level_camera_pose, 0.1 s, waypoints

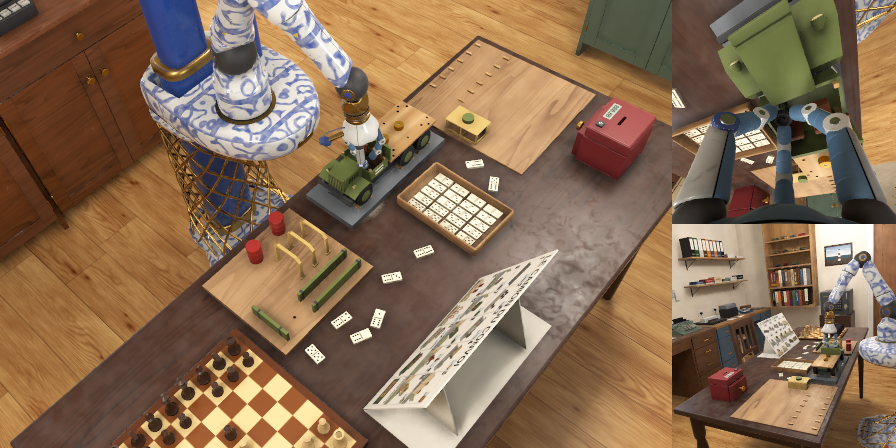R -9 1274 1146, 9 100 3, 12 -4 99, 17, tips 0 -17 146, 14 8 147, -15 9 147. Base. Camera 1398, -5 80 60, 100 6 0
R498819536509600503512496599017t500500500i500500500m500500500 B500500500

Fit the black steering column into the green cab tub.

R498820536507600503512496599003t500507497i495495497m505496497
